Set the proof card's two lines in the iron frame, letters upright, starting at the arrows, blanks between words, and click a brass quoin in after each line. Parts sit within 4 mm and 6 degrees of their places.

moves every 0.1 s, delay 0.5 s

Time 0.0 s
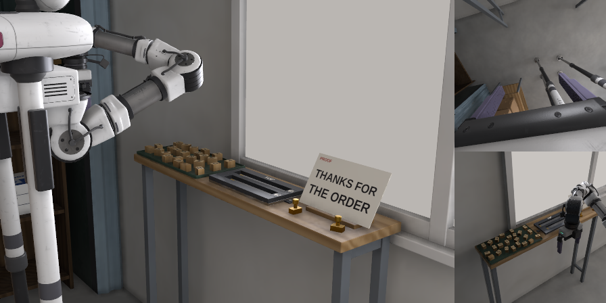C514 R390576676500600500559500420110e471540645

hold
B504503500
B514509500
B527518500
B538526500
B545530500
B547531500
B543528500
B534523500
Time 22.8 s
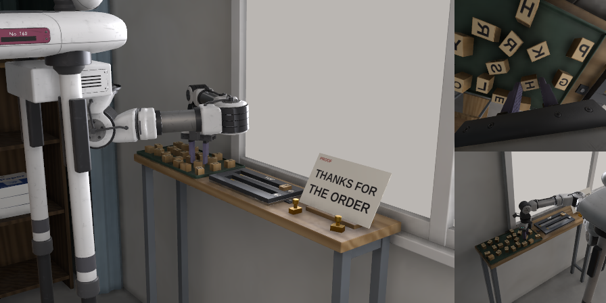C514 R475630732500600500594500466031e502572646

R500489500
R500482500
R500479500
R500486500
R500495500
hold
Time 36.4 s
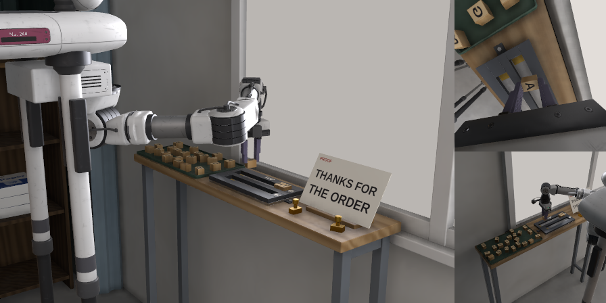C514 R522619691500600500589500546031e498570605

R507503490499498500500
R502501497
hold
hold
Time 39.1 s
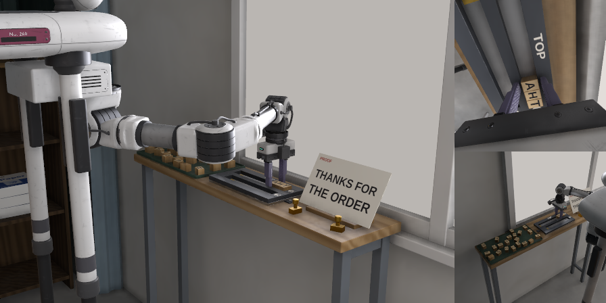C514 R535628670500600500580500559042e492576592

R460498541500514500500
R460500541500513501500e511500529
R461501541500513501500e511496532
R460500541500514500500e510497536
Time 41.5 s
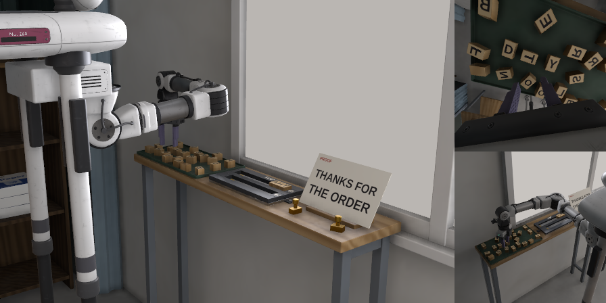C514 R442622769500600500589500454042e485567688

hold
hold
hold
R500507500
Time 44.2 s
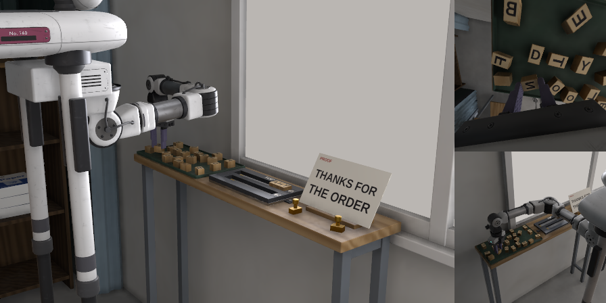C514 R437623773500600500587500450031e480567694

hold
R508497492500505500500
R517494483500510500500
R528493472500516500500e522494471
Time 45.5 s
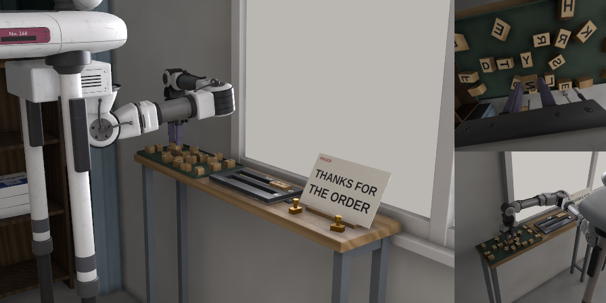C514 R458619752500600501558500418031e496564668

R538500461500522500500
R538500461499523500500e501498454
R538500461499523500500e498496457
R538500462499523500500e497500458
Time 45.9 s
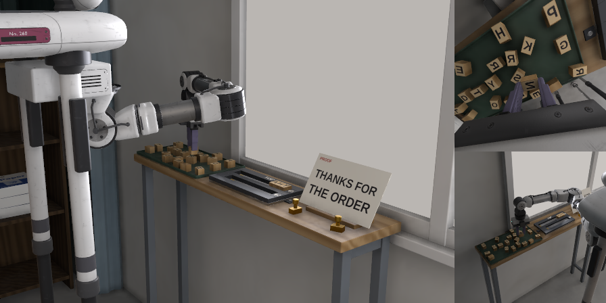C514 R474619735500600500527500404031e501563647

R538500462500523500500e495501460
R538500461500522500500e493500462
R538501461500522500500e491499463
R538500462500523500500e490497466
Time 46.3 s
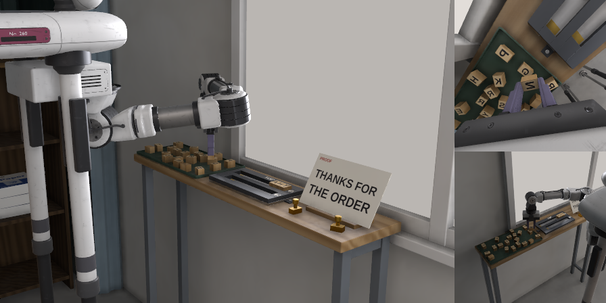C514 R492619716500600500489500401031e502563627

R538500462500523499500
R538501462499522499500
R536504463499521500500
R533506467500519500500e492502481
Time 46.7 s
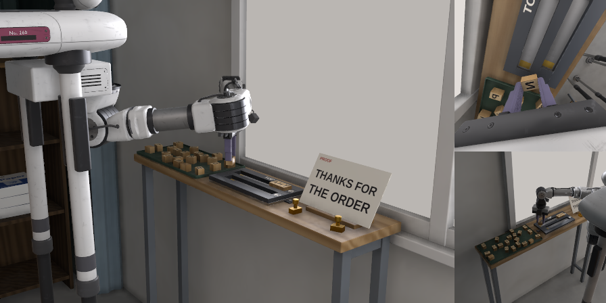C514 R506619702499600500461500408031e499563610

R525507475500515500500
R516506484500510500500
R508504492
R502501498500501499500
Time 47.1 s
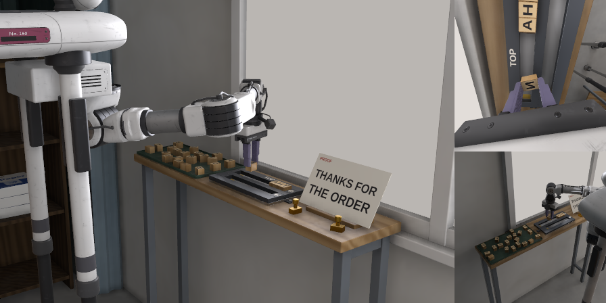C514 R521620685500600500433500426031e495564599

hold
hold
R501504500
R501508500
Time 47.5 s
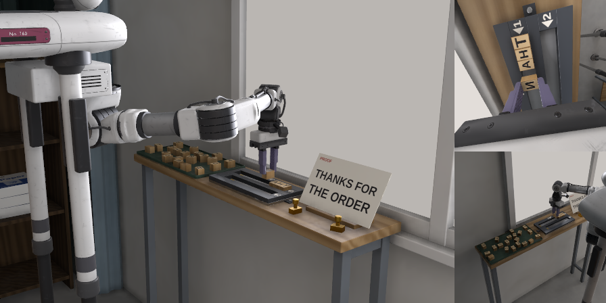C514 R531623675499600500420500440031e493565594

R501510500
R500509499
R500509498
R501509498
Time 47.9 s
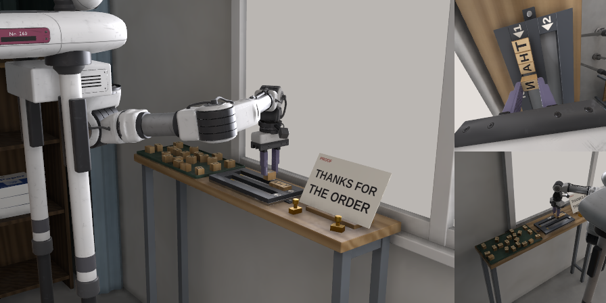C514 R531622675500600500420500440031e493565594

R502508499
R501505499
R500502500
hold
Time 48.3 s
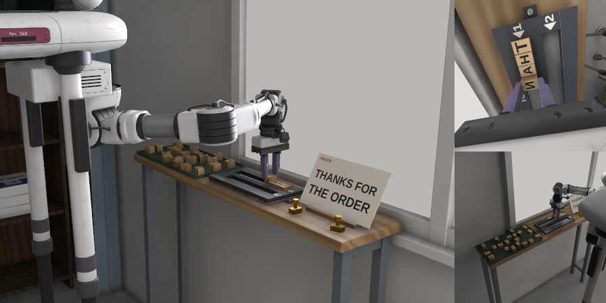C514 R531627675500600500420500440031e493567594

hold
R500501500500500500511
hold
hold
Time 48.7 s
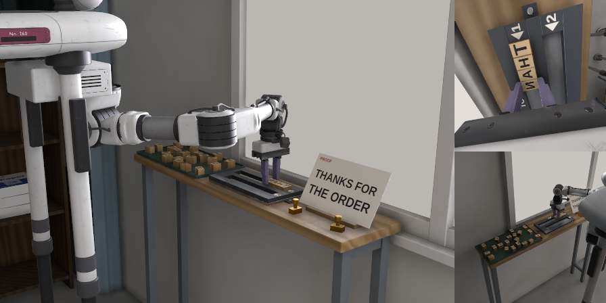C514 R532629675500600500420500440031e493569594

hold
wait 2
R500496500
R500490500
R497486504500496500500e501490504
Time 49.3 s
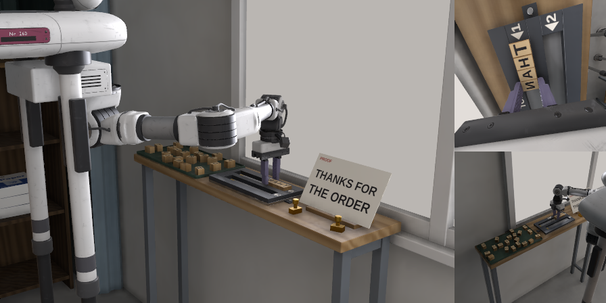C514 R532629675500600500420500440042e493569594

R493486511500489500500e502490506
R486489521500480500500e505494512
R480492530500471500500e508497519
R476495535500466500500e510498525
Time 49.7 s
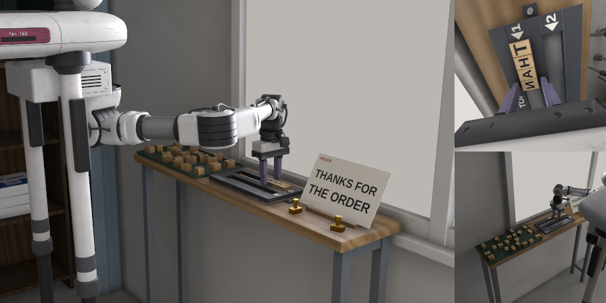C514 R532628675500600500420500440042e493568594

R475497537500464500500
R475499537500463500500
R476500536500464500500
R476501536500464500500e508501530
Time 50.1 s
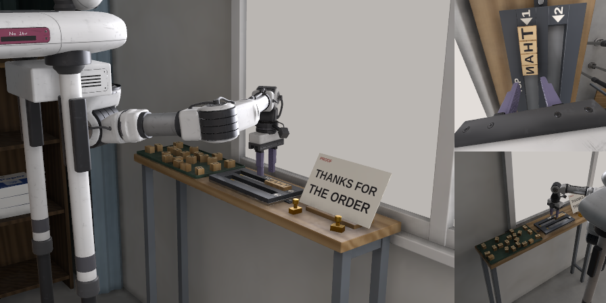C514 R526623683500600500439500421042e495565599

R475501536500464500500
R475500536500464500500
R476500537500464500500
R476500537500464500500e504502536
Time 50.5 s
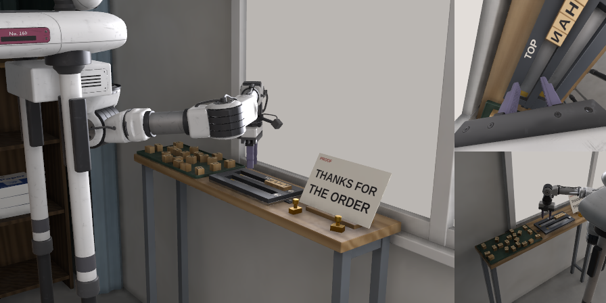C514 R515622700500600500495500400042e499566610

R475500536500464500500e502500536
R475500536500464500500e500498537
R476500536500464500500
R477500535500466500500
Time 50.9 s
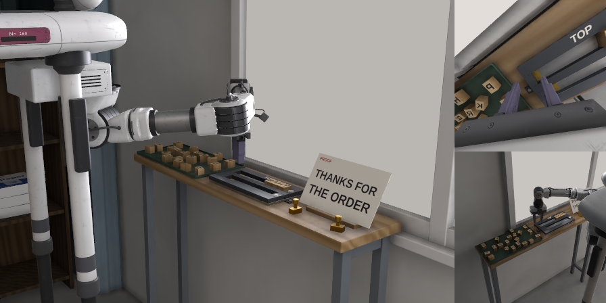C514 R506622714500600500541500409042e502567625

R477501533500468500500
R481502528500473500500
R487502520500480500500e496500521
R493502511501488500500
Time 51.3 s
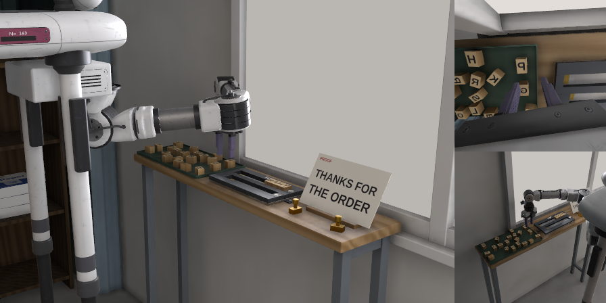C514 R494622732500600500585500448042e502567641

R497500504
hold
R500500500
hold
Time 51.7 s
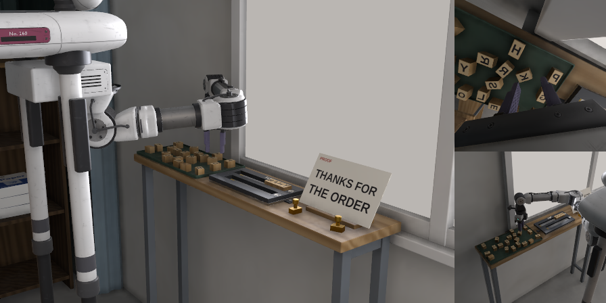C514 R487623742500600499598500481042e500569653

R500504500
R499510500
R499514500
R499514500
R500511500
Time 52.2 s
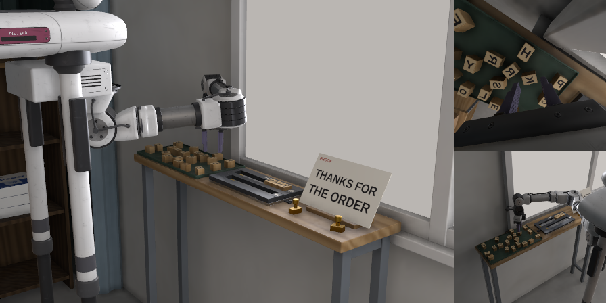C514 R487623743500600500598500483042e500569654

R501507500
R501504500
R500502500
hold
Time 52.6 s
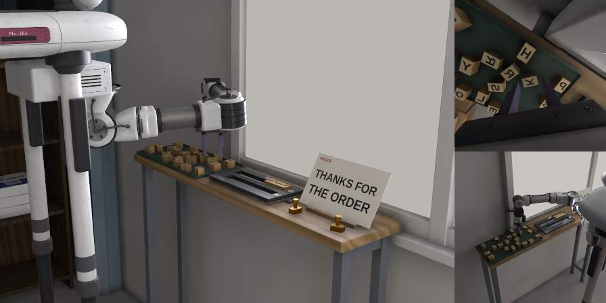C514 R486627743500600500598500483042e500572654

R500500500500500500460
R500500500500500500460
R500500500500500500460
R500500500500500500461
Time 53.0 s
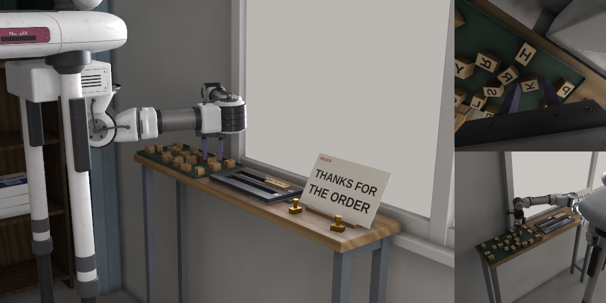C514 R487630743500600500598500483042e501573654

hold
hold
R500499500
R500494500
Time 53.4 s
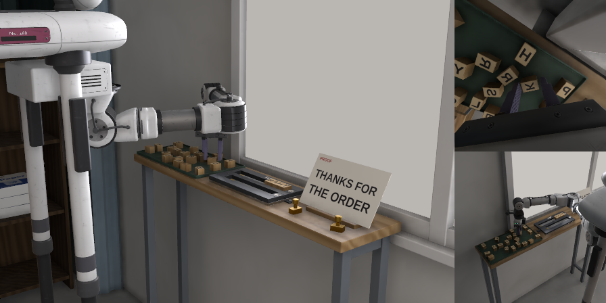C514 R487630743500600500598500483031e501573654

R500489500
R500482500e499488502
R500479500e499486501
R500485500
hold
R500500500
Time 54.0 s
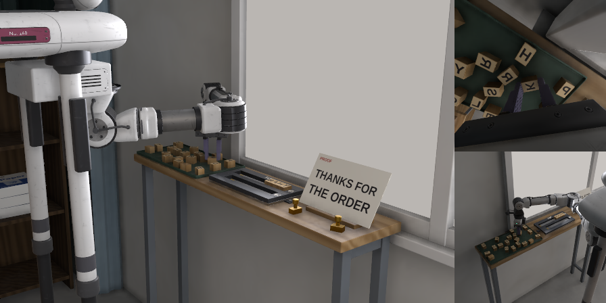C514 R487628743500600500598500483031e500572654

hold
R501499498500499500500
R506497491500496500500
R513494481500493500500
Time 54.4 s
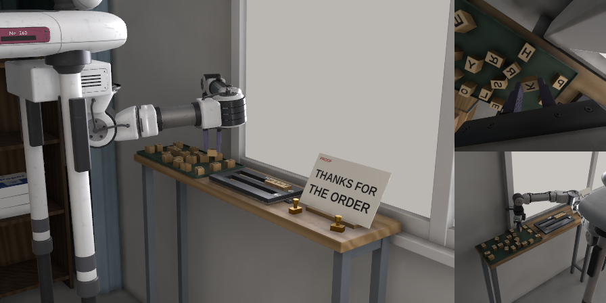C514 R487622743500600500598500483031e500568654

R520494469500489500500
R526495461499486500500e505499459
R529498457499484500500e503498456
R530499456499483500500e501501456
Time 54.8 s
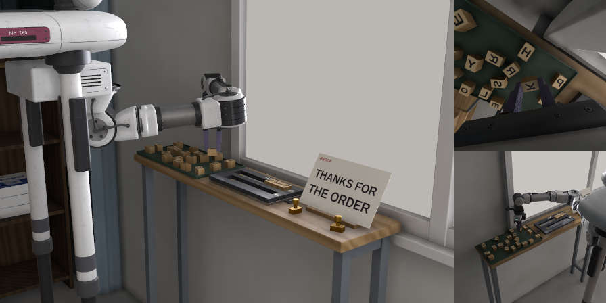C514 R488621741500600500599500485031e501568653

R530500456500484500500e499504457
R529500457500484500500e497503459
R529500456500484500500e495503460
R529500456499483500500e493502461
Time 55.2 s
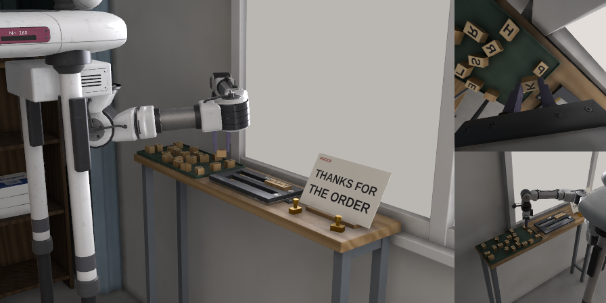C514 R499619724500600500600500507031e502568637

R530501457499483500500e491501462
R529502457500484500500
R528503459500485500500
R525505463500486499500
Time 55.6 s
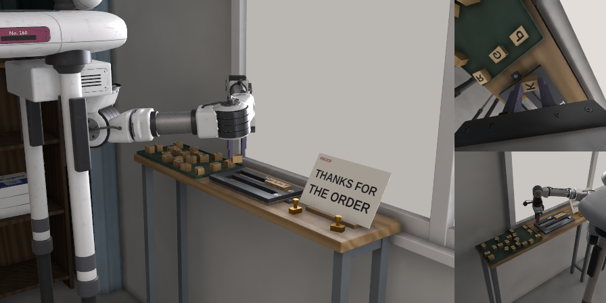C514 R510619707500600500596500528031e501570618

R519506472499489499500e493502482
R512506482499493500500e495500488
R506504491
R502502497500499500500
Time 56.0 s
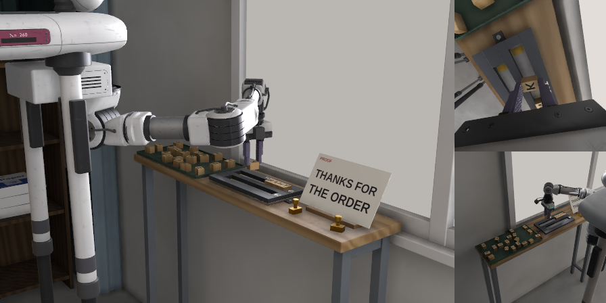C514 R523620687500600500585500552031e497572603

hold
hold
R500504500
R501508499
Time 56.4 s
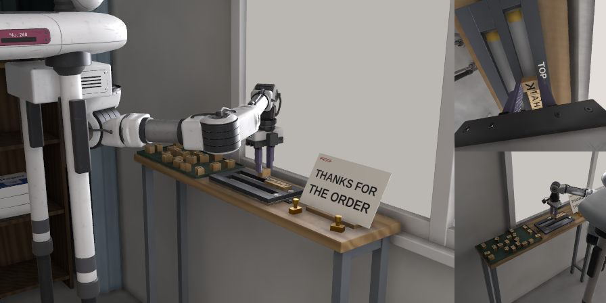C514 R528622680500600500580500560031e495573597

R501510499
R501509499
R501509499
R501509499
R501508499
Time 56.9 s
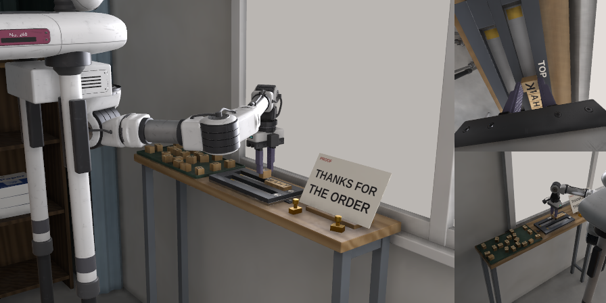C514 R528624680500600500580500560031e495574597

R501506499
hold
hold
R500501500500500500511
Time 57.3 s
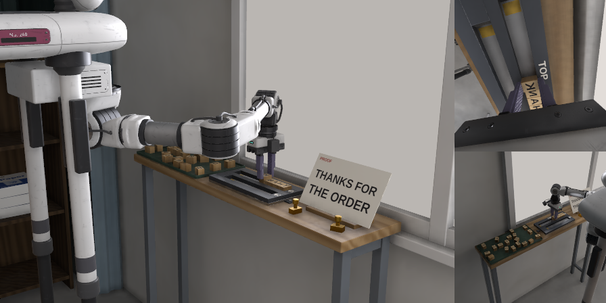C514 R528627679500600500580500560031e494576597

hold
hold
hold
hold
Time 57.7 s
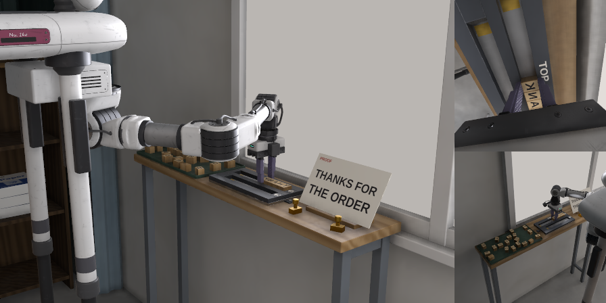C514 R528629679500600500580500560031e494577597

hold
R500496500
R500490500
R496486504500502500500
R488486512500506500500e503491507
R479489524500511500500e506489515
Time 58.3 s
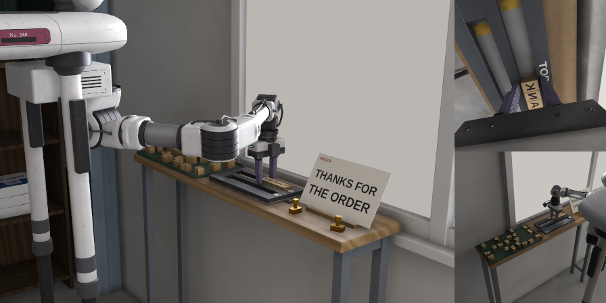C514 R528630679500600500580500560042e494577597

R470492534500516500500
R464495539500518500500
R462497541500519500500
R462500541500520500500e510496534
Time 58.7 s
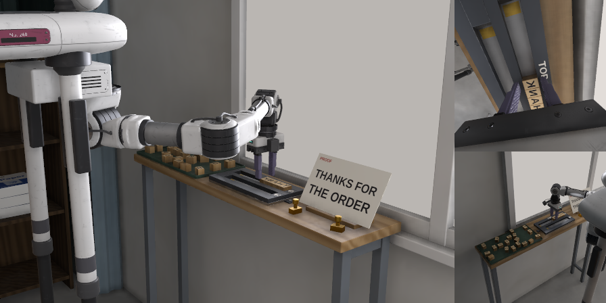C514 R526625681500600500582500557042e495574598

R463500541500520500500e508494536
R463500541501519500500e507496538
R462501540501519501500e505497540
R463499541501520501500
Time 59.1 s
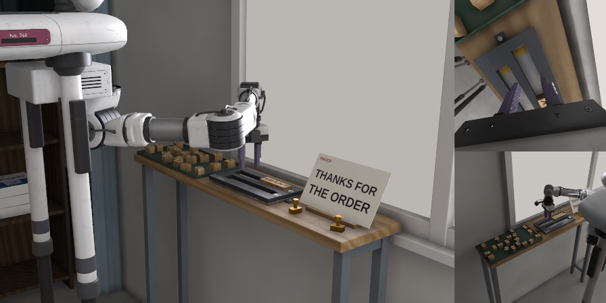C514 R510622699500600499595500531042e499572609

R463501540500520500500
R463499541500519500500
R463500541500519500500e496496547
R464501539501519501500e493494546
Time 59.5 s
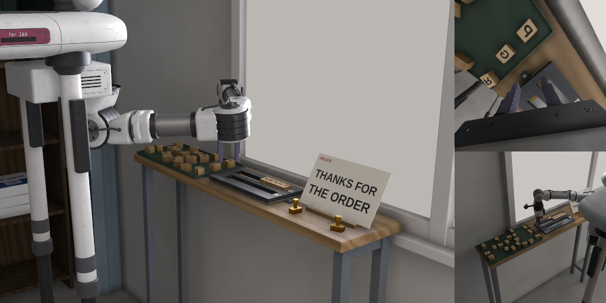C514 R497622715500600500600500506042e502570625

R466501537501518501500
R472501530500515500500
R480502522500510500500
R488501513501506500500
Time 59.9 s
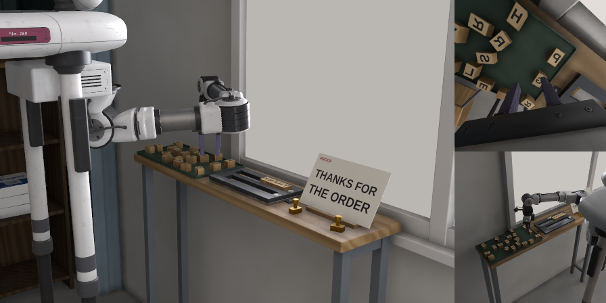C514 R479622734500600499597499474042e502569646

hold
hold
hold
hold
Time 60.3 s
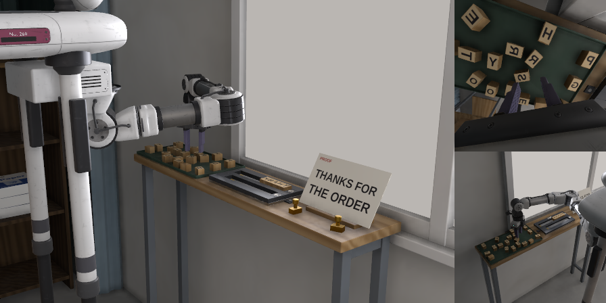C514 R469623745500600499590500457042e498568661

R500507501
R500514501
R500516501500499500500
R500513500
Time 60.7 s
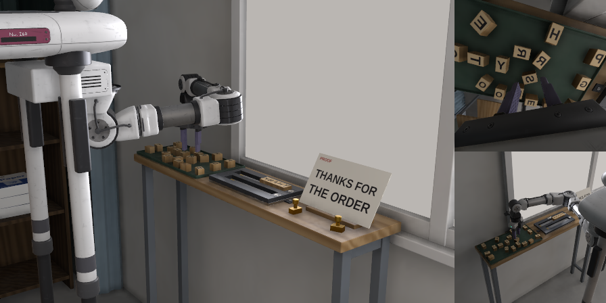C514 R468623747500600500589500455042e498568662

R500509500
R501505500
hold
R500501500
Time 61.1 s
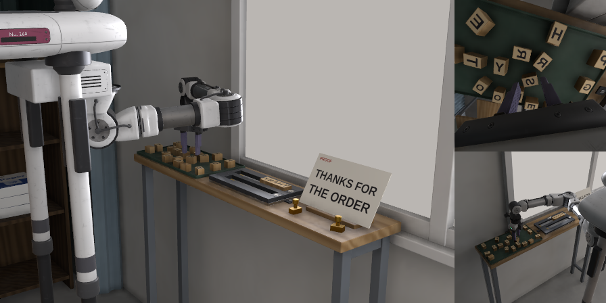C514 R468628747500600500590500456042e498571662

R500501500500500500460
R500500500500500500460
R500500500500500500460
hold
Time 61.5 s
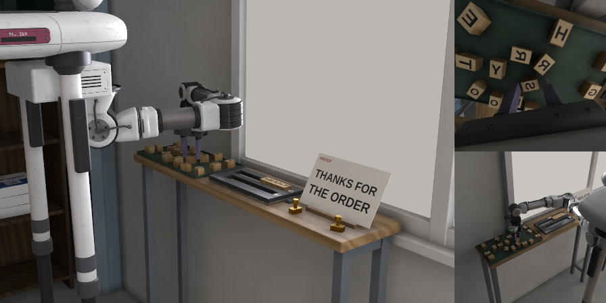C514 R468630747500600500590500456042e498572662

R500500500499500500490
R500500500499500500490
R500499500500500500490
R500495500e500494499
R500489500
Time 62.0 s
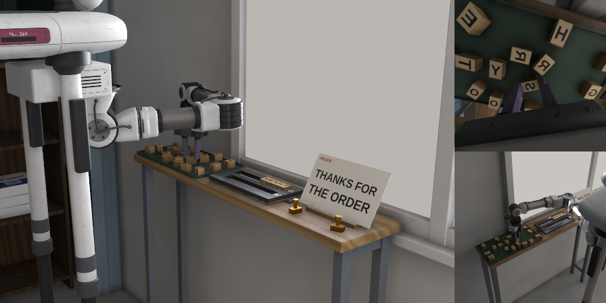C514 R468630747500600500590500456031e498572662

R500482500
R499479500
R500486500
R500495500
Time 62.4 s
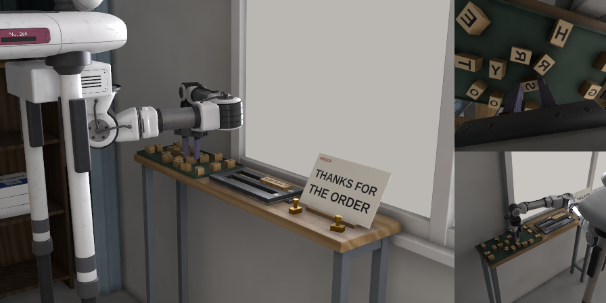C514 R468630747500600500590500456031e498571663

hold
hold
R507497492500496500500
R516494483500492500500e506496479
